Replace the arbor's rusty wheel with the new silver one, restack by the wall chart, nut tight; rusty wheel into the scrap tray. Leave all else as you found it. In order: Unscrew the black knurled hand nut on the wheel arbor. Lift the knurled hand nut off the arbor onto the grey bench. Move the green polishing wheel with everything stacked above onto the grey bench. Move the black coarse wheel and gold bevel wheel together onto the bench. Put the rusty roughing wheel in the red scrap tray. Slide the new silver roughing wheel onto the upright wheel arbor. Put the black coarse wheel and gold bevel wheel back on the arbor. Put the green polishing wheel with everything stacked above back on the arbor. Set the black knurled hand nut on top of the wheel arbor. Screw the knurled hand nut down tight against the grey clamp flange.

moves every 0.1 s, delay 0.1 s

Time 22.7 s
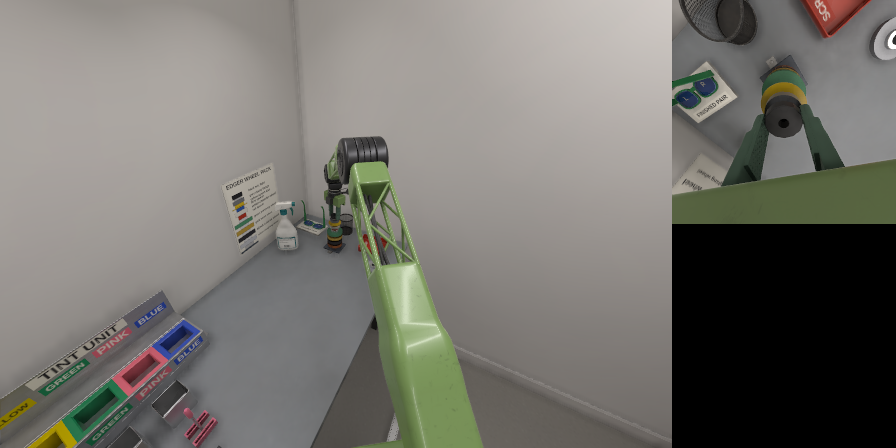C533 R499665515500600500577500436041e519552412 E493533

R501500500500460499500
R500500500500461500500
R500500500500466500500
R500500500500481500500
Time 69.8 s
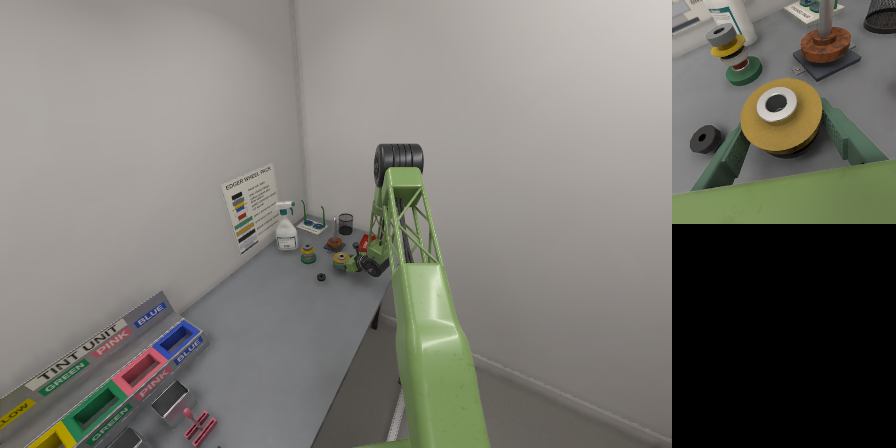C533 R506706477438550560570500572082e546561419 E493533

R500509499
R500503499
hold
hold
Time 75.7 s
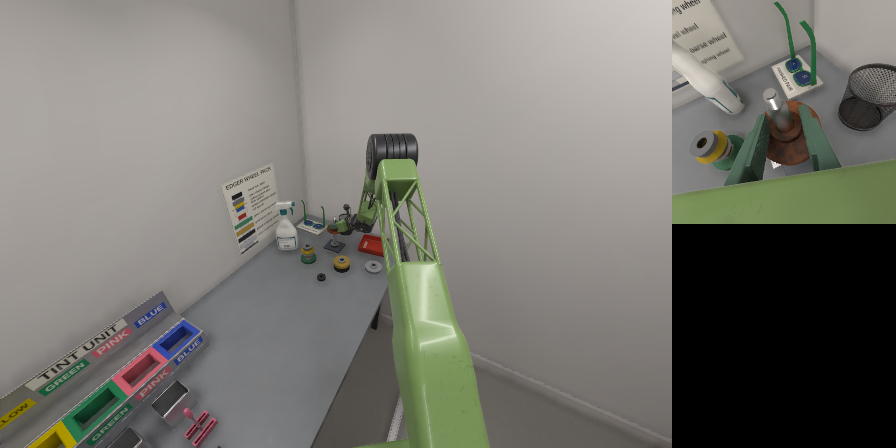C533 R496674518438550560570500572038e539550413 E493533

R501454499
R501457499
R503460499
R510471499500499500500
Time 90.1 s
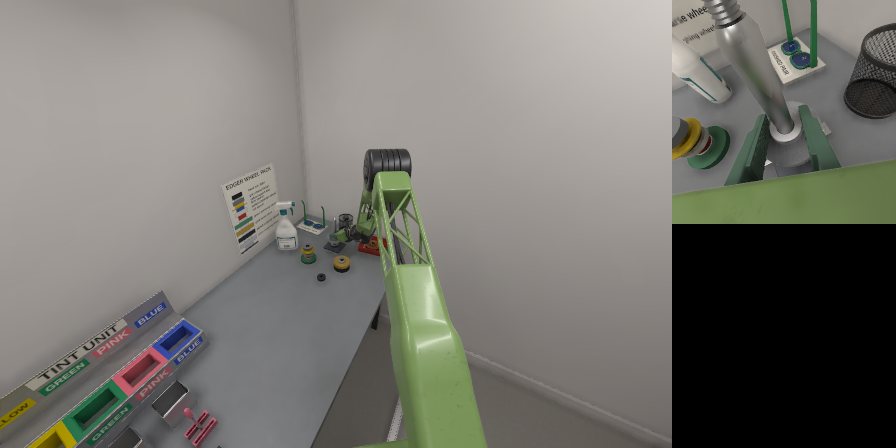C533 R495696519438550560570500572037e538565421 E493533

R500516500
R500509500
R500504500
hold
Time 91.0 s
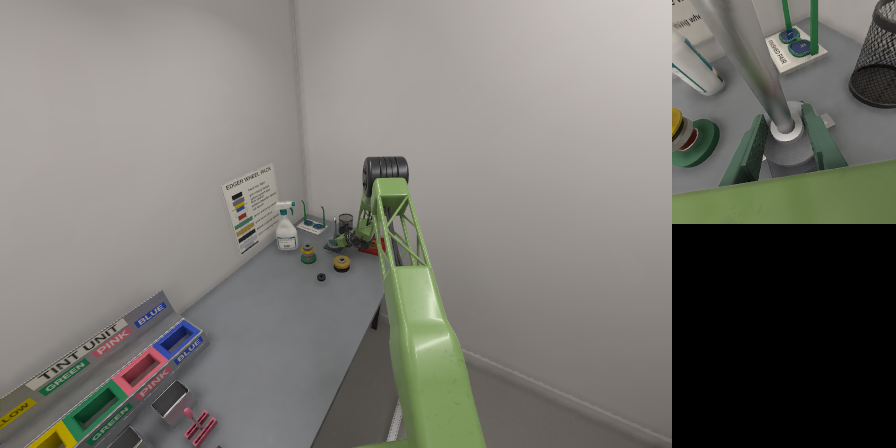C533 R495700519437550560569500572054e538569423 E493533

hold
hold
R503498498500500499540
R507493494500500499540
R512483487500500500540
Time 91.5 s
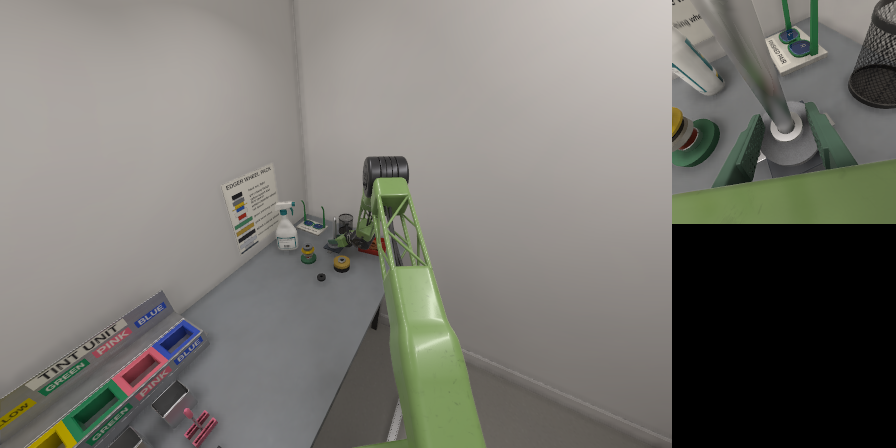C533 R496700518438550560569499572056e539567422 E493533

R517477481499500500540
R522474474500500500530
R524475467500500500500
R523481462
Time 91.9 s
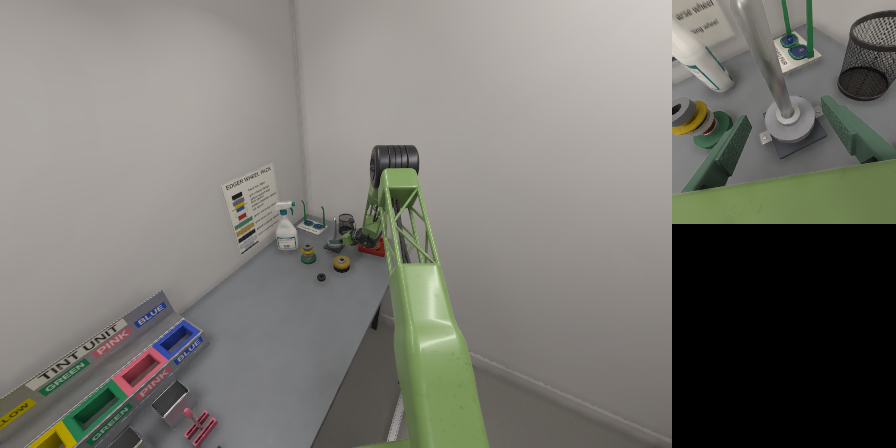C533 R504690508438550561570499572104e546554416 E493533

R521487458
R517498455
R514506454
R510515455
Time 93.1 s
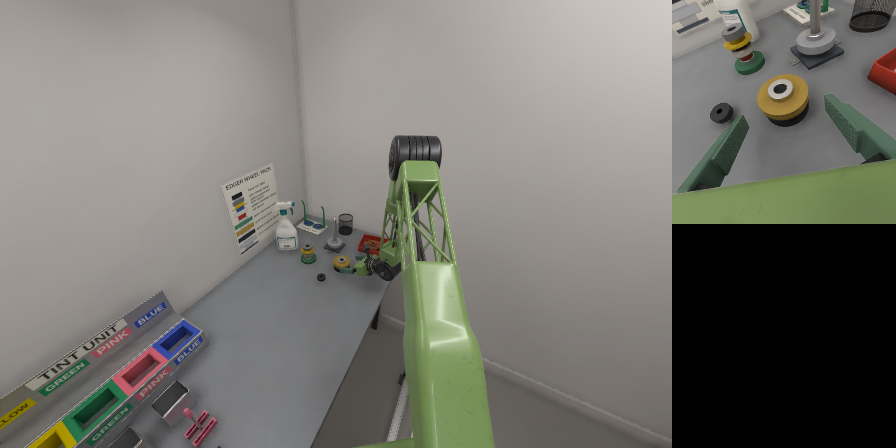C533 R516698467438550560570500572104e555552415 E493533

hold
R497503503
R493507506
R488513512
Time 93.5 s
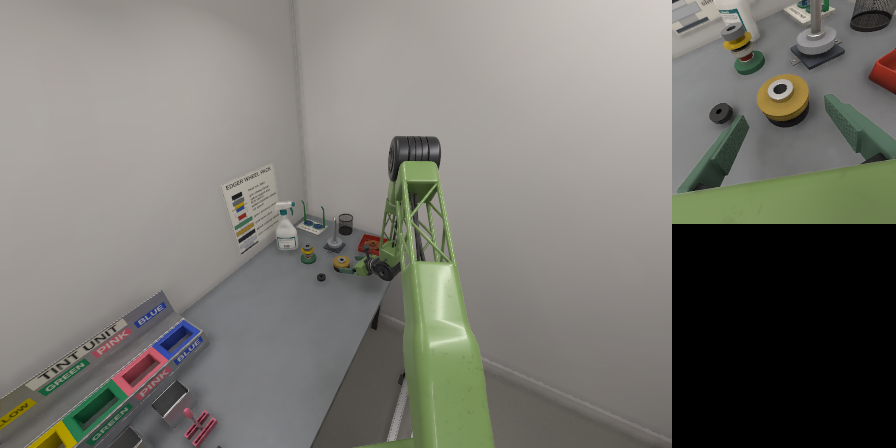C533 R516699467438550560570500572104e555552415 E493533

R484516516
R483517517
R484515515
R489512511
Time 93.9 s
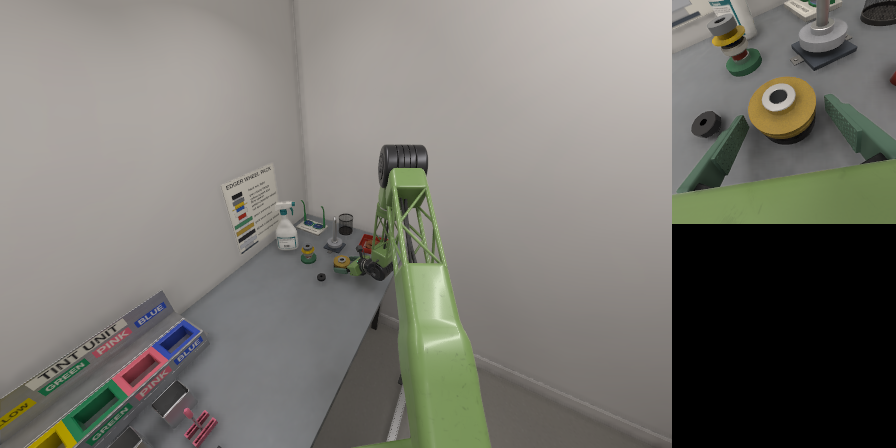C533 R508707475438550560569500572104e547561420 E493533

R493507507
R497503503
hold
hold
R499501501500501500460
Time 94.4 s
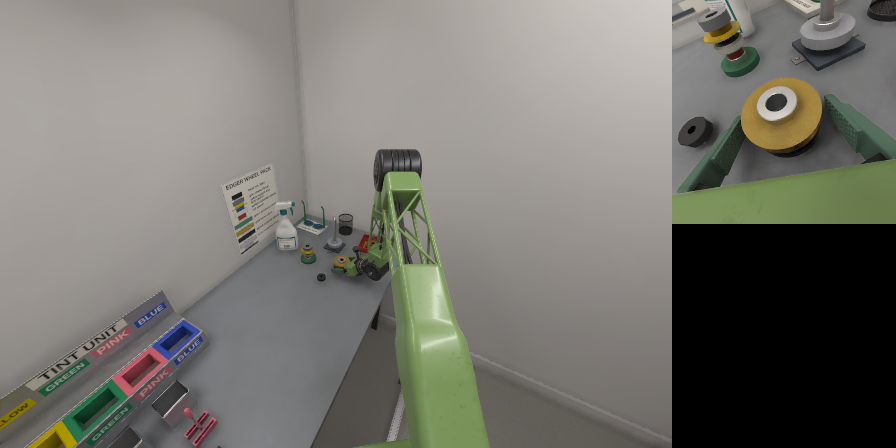C533 R506709477438550560569500572104e546563421 E493533

R499501501500501500460
R500501501500500500460
R501500500500500500460
R500500500500500500460
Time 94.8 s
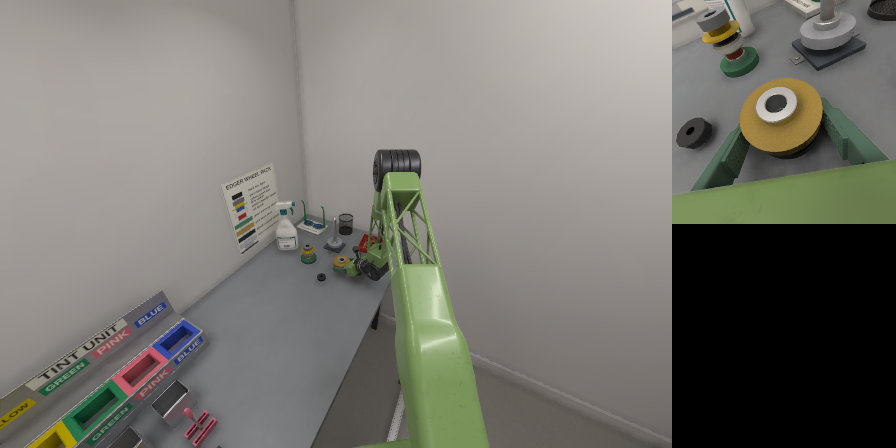C533 R506709477438550560570500572082e545563421 E493533

R500500500500500500490
R500500500500500500490
R500500500500500500490
hold
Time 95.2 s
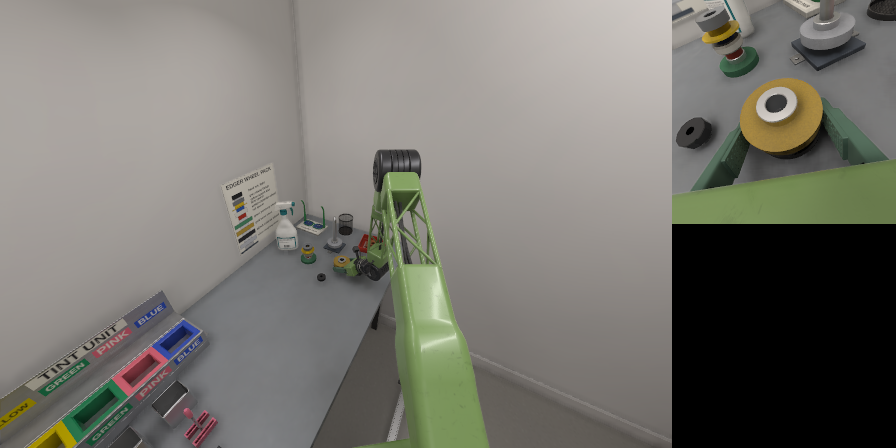C533 R506709477438550560570500572082e546563421 E493533

hold
R500495500
R500488500
R500475501
R500463502
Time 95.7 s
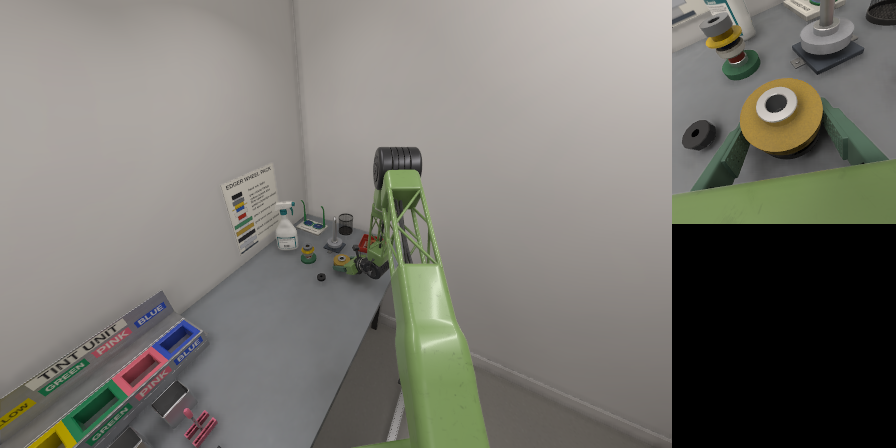C533 R506706477438550560570500572082e545561419 E493533

R499455505
R498451508
R497450512
R496450515
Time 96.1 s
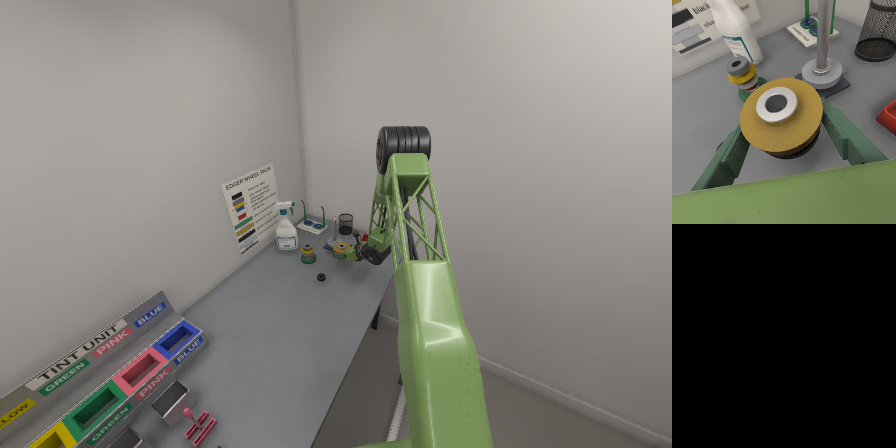C533 R505683480438551560570500572082e545541408 E493533

R495452519
R494455522
R493459528
R492465534
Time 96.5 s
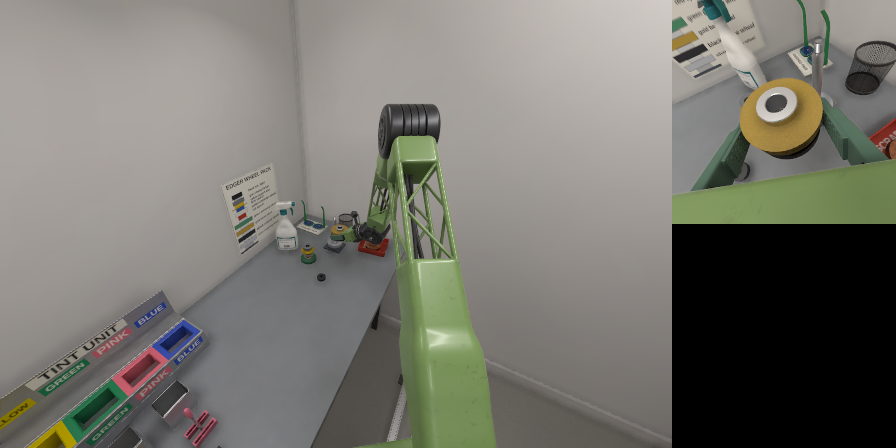C533 R502664491438551560570500572082e543529399 E493533

R491474541
R491482545
R491492544
R493498538
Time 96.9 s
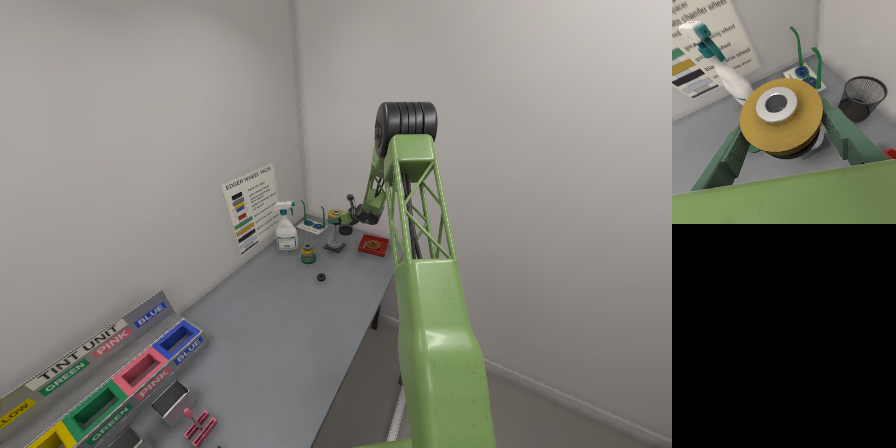C533 R498656509438551560569500572082e541532401 E493533

R495501527
R498501517
R499500507
R500500502
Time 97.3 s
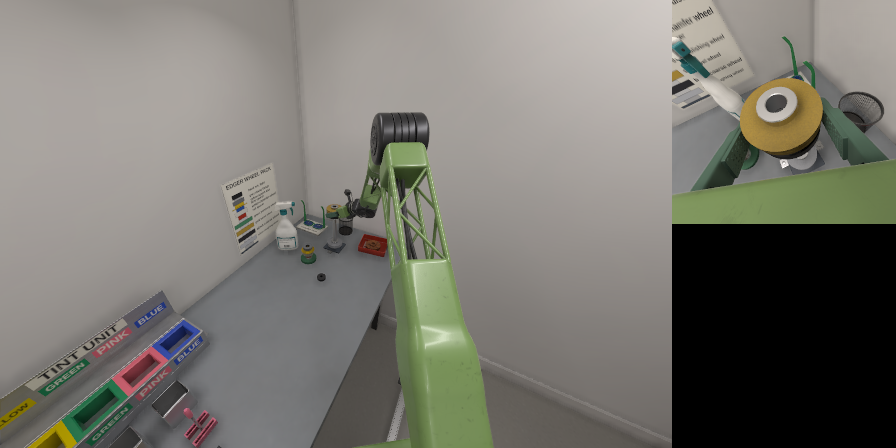C533 R497657518438551560570500572082e540537404 E493533

hold
hold
R500505499
R500510499
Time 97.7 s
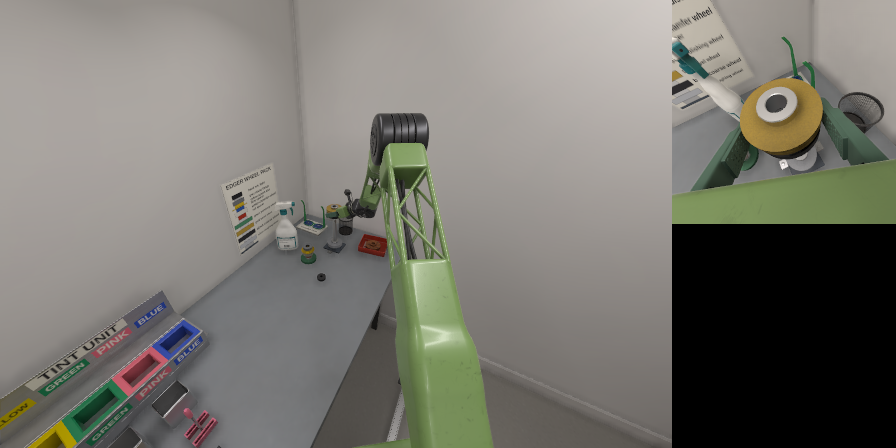C533 R497657518438550560570500572082e540537405 E493533

R501514500
R501515499
R500515499
R500517500
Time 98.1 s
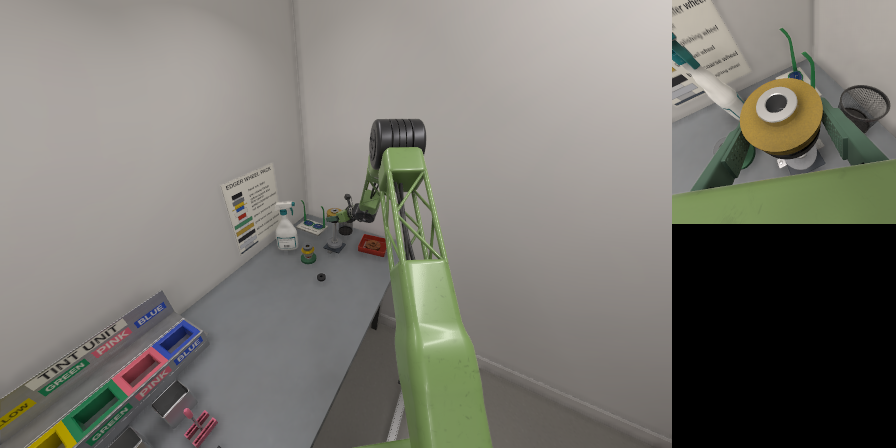C533 R497664518438550560570500572082e540541408 E493533

R500520500
R500525500
R500533500
R500538500
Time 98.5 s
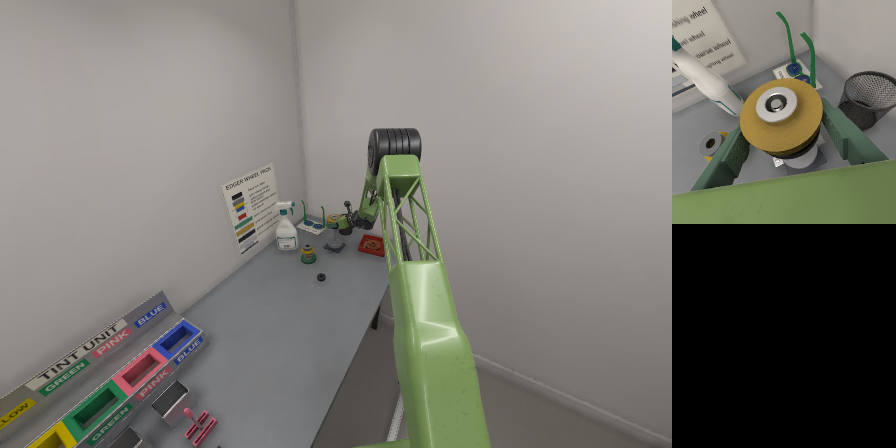C533 R497676518438550560570500572082e539549413 E493533

R500542500
R500541500
R500533500
R500523500
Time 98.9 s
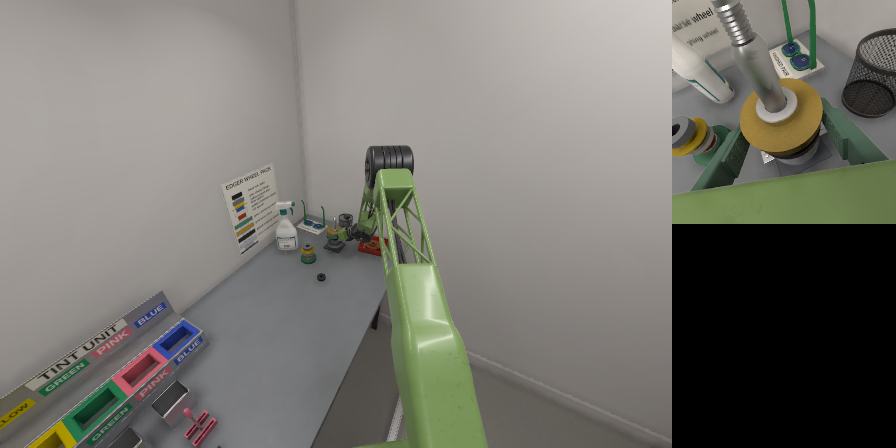C533 R497693518438550560570500572082e539562420 E493533

R500513500
R500508500
R500502500
hold
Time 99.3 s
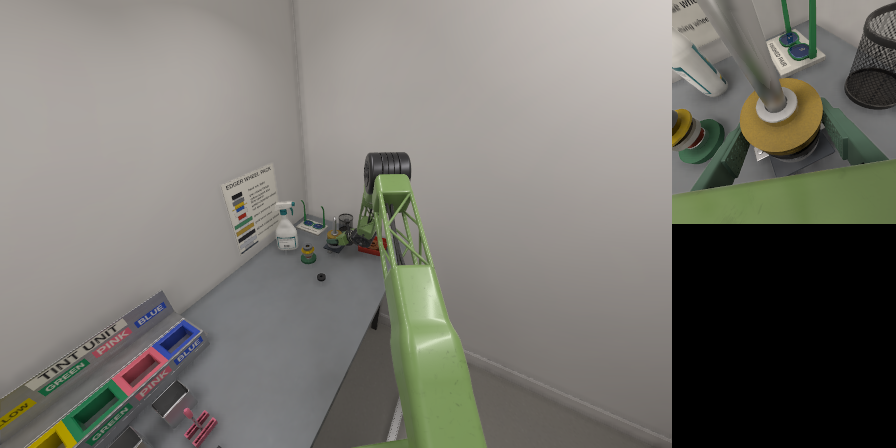C533 R497697518438550560570500572082e539565422 E493533

hold
R500501500500500500516
hold
hold
hold
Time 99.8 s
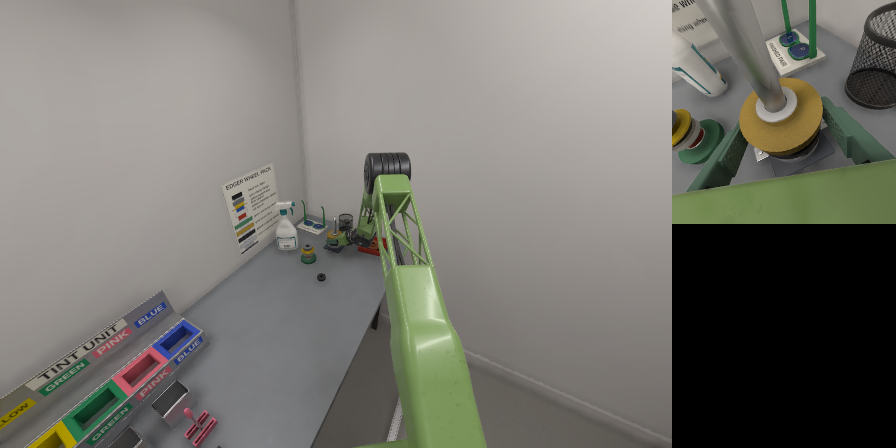C533 R497697518438550560570500572098e539566422 E493533

hold
R504497496500500500506
R508495491
R514490484
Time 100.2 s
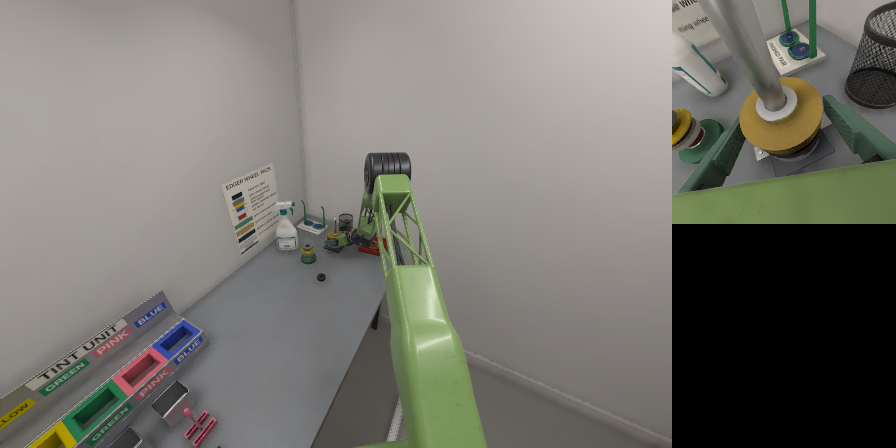C533 R498697517438550560570500572104e540564421 E493533

R518487476
R516484469500501500500
R508485465
R496488465500501500500
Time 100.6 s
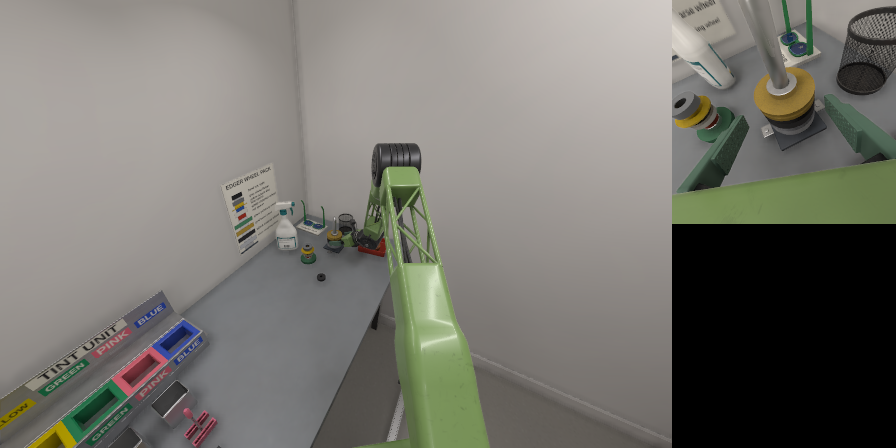C533 R504691507439550561570500571104e544556417 E493533

R485490466500502500500
R472493468500503500500
R464496470500503500500
R460499473500503500500
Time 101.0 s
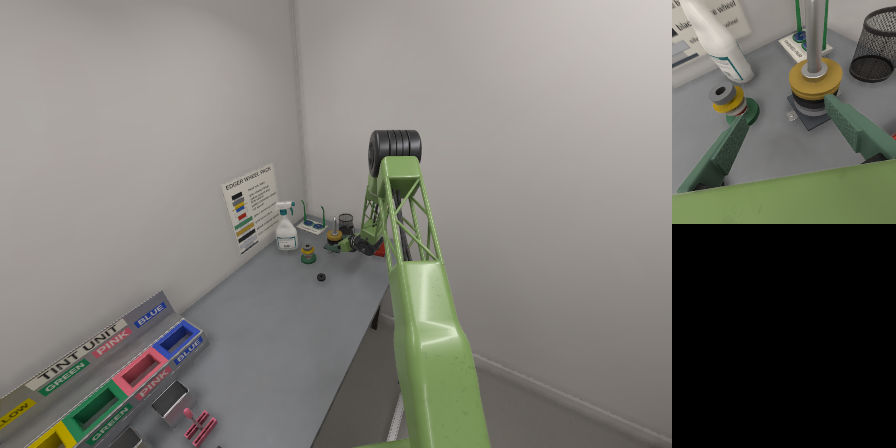C533 R496687491441550564573500568104e534546411 E493533

R460500475500503500500
R463506480
R468514487499502500500
R475521495
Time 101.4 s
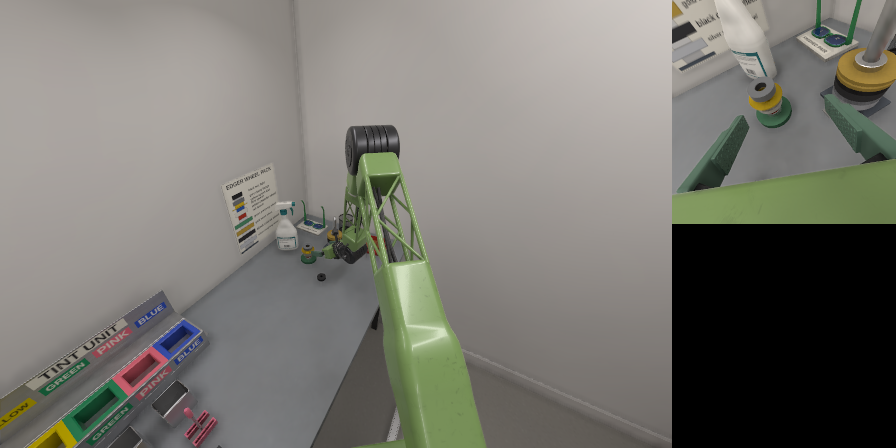C533 R480688481443550566576500565104e519546409 E493533

R481524500
R489521503
R494515503
R498506501
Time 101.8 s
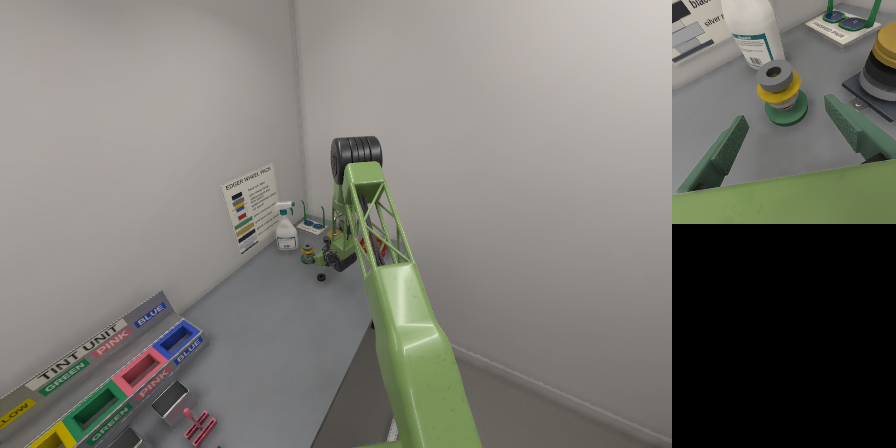C533 R472697480444550566576500565104e514554412 E493533

hold
hold
R498503503
R494507507
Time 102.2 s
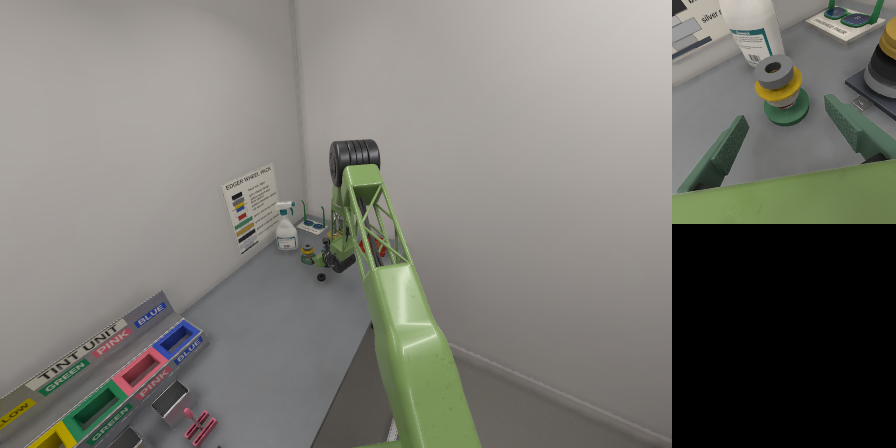C533 R472699481444550566576500565104e513555413 E493533

R489512513
R486515517
R485518519
R486516517
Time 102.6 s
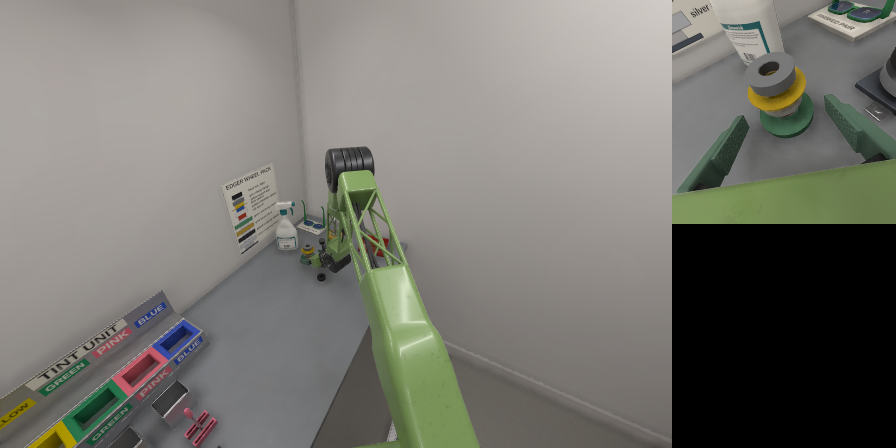C533 R466705488444550566576500565104e509562416 E493533

R490511512
R494507507
R497503504
hold
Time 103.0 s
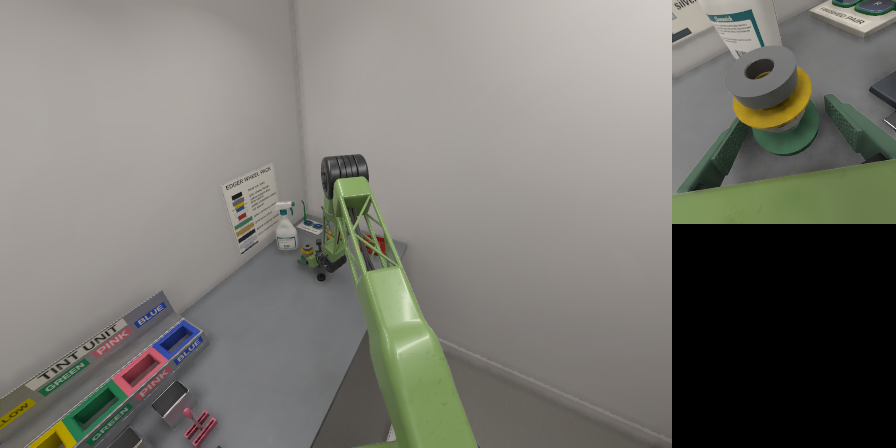C533 R463709492444550566576500565103e507566417 E493533

hold
R499502501500501500460
R499502501500501500490
R499502501500500500490
R499501501500500500460
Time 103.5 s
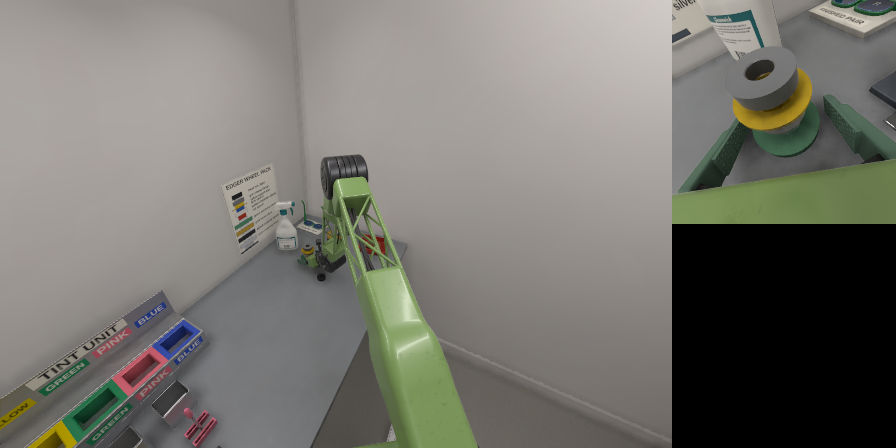C533 R463709492445550566577500564097e507566417 E493533

R499501501500500500460
R499501501500500500460
R501500500500500500460
R501500500500500500490
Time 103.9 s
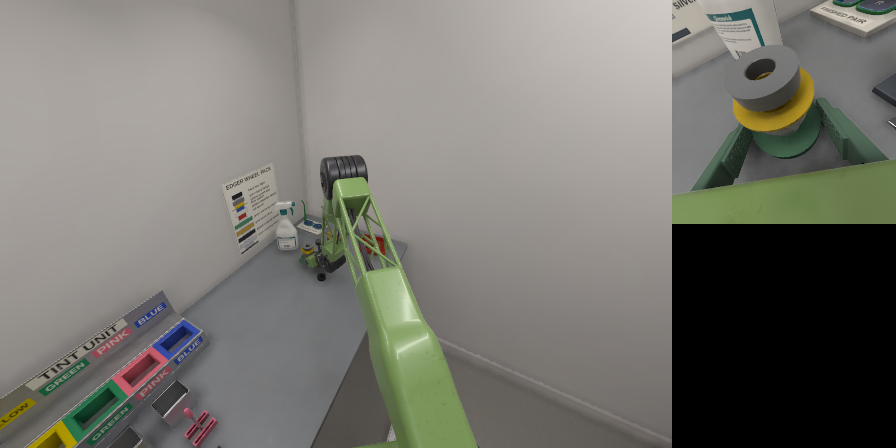C533 R463709492444550566577500564082e507567417 E493533

R500500500500500500490
R500500500500500500490
hold
R500499500
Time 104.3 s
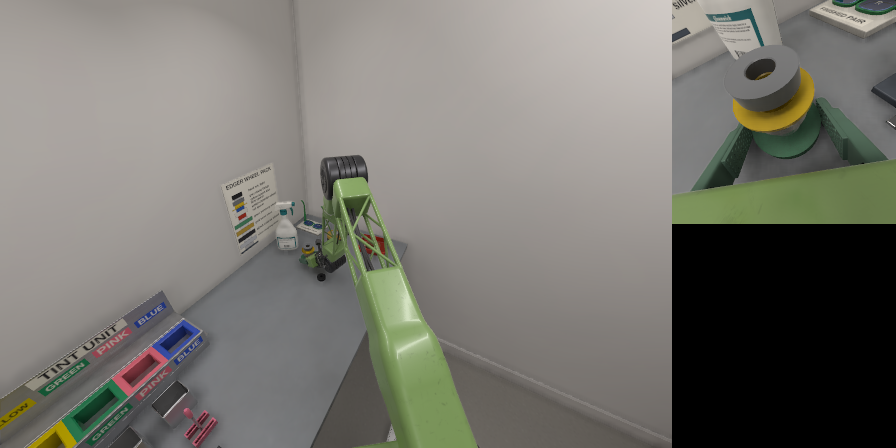C533 R463709492444550566577500564081e507567417 E493533

R500494500
R501487500
R503474502
R505463504
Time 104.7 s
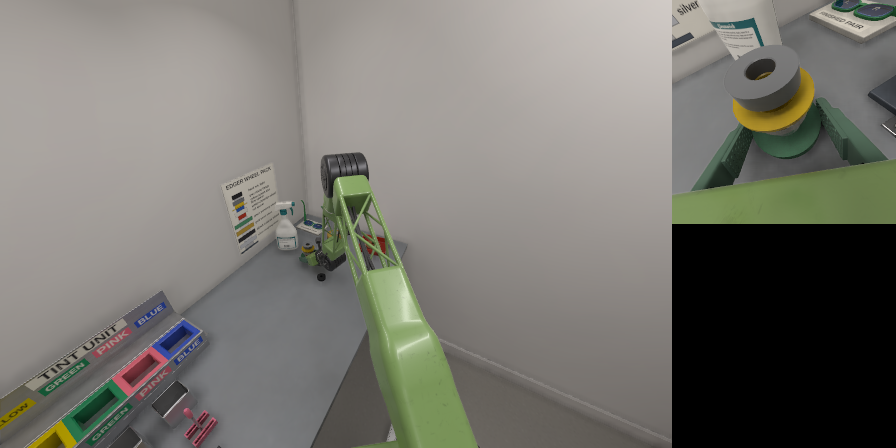C533 R463703492444550566577500564081e508562415 E493533

R509455506501499500500
R512452509
R515451511500499500500
R516451511500498500500
